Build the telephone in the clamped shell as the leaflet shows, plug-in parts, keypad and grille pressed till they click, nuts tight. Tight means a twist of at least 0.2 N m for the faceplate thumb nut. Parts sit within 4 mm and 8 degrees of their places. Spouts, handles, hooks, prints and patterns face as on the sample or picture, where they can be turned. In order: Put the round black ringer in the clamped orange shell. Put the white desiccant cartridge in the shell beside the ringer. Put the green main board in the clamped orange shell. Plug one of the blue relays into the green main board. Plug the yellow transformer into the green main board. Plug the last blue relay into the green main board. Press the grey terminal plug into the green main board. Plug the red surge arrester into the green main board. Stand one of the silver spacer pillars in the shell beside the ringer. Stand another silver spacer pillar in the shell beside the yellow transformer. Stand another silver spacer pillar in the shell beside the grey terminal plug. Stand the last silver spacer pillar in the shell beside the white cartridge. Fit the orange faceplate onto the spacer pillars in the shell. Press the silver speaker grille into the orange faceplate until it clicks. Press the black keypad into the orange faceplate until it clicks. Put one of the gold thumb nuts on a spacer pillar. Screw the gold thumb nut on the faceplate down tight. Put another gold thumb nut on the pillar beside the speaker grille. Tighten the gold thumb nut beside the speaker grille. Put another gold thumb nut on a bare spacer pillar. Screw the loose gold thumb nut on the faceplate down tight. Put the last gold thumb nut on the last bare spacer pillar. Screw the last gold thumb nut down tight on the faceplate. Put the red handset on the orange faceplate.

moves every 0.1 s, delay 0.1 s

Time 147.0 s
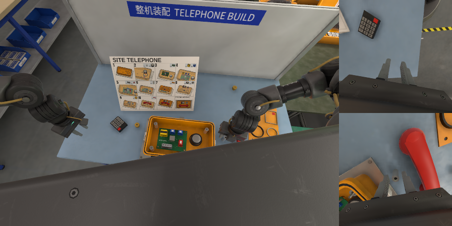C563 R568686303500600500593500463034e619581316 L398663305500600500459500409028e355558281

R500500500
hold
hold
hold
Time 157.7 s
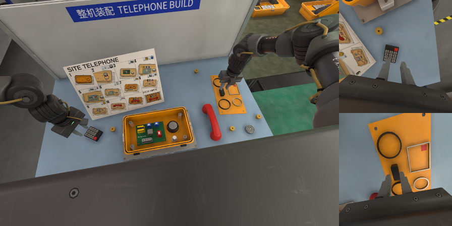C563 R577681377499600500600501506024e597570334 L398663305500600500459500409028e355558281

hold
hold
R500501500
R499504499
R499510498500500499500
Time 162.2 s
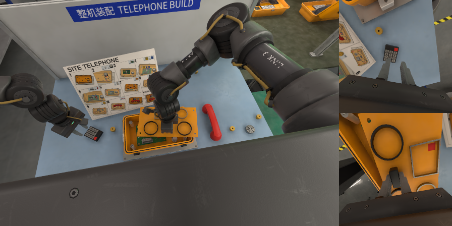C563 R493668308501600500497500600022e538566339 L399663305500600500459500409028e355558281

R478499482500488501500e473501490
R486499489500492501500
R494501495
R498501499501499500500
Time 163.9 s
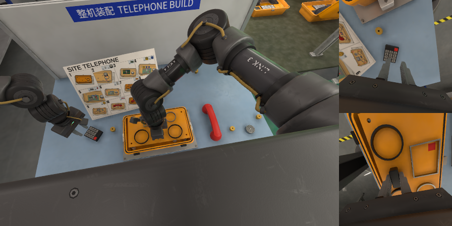C563 R484669303502600499483502599022e525568335 L398663305500600500459500409028e355558281

R500500500
R500502500501500500500
R500504500
R500506500
R500507500501500500500
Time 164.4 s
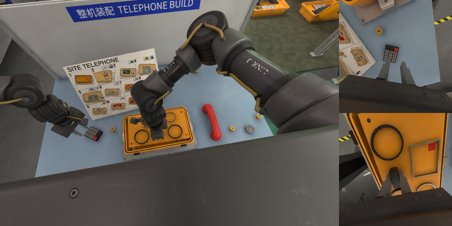C563 R484671303502600499483501599022e524568334 L398663305500600500459500409028e355558281

R501508499
R501509499
R501512500
R501514500
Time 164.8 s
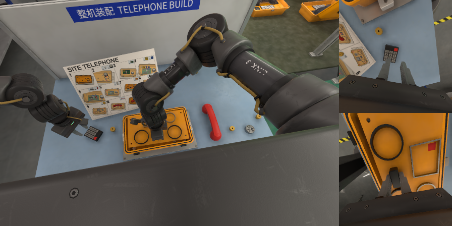C563 R483672304501600500484500599022e524570335 L398663305500600500459500409028e355558282

R501515500
hold
hold
R501504500500500499500
R500495500500500500500
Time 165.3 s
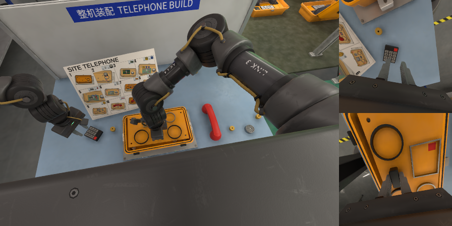C563 R483672304500600501484499599022e524570335 L398663305500600500459500409028e355558282

R500491499
R500490498500499500500
R500493496500498500500
R500497496
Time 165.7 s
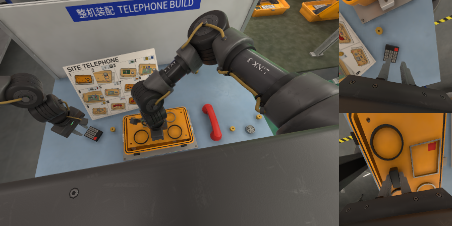C563 R484669303501600500483500598022e525568335 L398663305500600500459500409028e355558281

hold
hold
hold
R500499500501499500500
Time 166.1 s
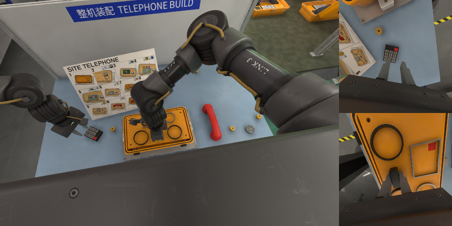C563 R484669302501600500482500598022e524568334 L399663305500600500459500409028e355558281

hold
hold
hold
R501501501
R502503501
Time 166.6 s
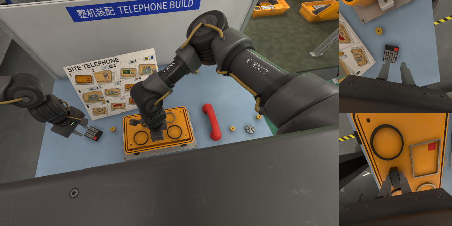C563 R484669302501600500481500598022e524568334 L398663305500600500459500409028e355558281

R502506501
R502508501
R501509500
R500508500
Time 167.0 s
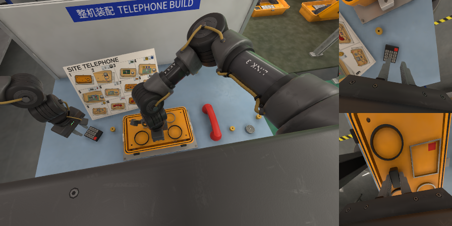C563 R484672303501600500481500598022e525570334 L398663305500600500459500409028e355558281

R500510500
R500511500
R500512500
hold
hold
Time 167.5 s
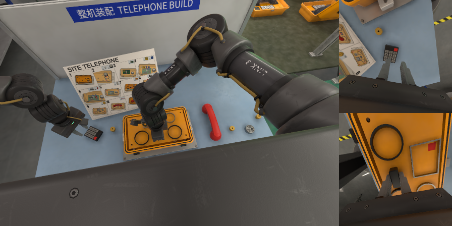C563 R484672303501600500481500598022e524570335 L398663305500600500459500409028e355558282

R501502500
R501494500
R500491499
R498490498
R499494497
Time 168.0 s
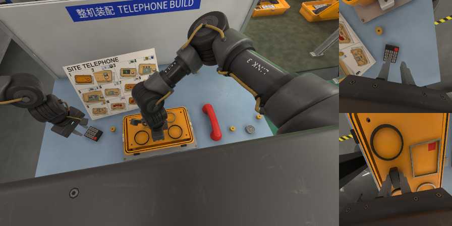C564 R484670302501600500481500598022e525568334 L399663305500600500459500409028e355558281

hold
hold
hold
hold
